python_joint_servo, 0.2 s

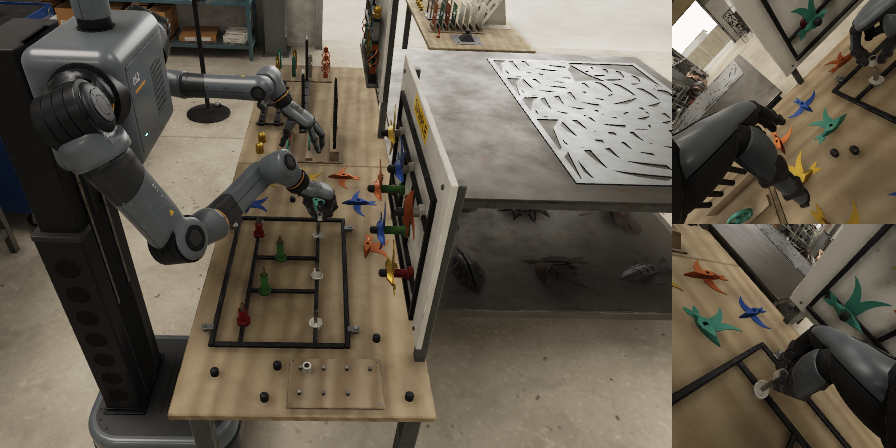R joints 24 6 -66 84 -9 -64 60, 479 140 82, 4 3 -100, 94 33 5, 9, tips 16 34 124, 25 60 124, 6 59 124, -14 43 56. L joints -28 43 7 125 43 -57 1, 415 402 151, -1 0 -100, -99 16 1, 96, tips 17 13 122, 29 -106 123, 6 -107 125, -18 -107 121. Torso joints 774. Base. Camera 486 -966 913, 3 79 -62, 100 -1 4
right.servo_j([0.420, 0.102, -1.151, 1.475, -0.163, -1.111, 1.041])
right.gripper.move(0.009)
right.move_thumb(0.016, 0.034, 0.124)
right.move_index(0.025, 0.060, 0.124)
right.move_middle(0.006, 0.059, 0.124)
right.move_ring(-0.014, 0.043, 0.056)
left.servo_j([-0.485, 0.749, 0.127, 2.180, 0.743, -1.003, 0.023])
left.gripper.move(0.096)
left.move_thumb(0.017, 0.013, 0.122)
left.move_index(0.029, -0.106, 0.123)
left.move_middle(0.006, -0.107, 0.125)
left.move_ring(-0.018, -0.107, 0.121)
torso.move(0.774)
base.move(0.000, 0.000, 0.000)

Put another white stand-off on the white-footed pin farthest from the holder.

right.servo_j([0.413, 0.103, -1.156, 1.466, -0.168, -1.104, 1.044])
right.gripper.move(0.000)
right.move_thumb(0.018, 0.046, 0.120)
right.move_index(0.024, 0.054, 0.122)
right.move_middle(0.006, 0.054, 0.122)
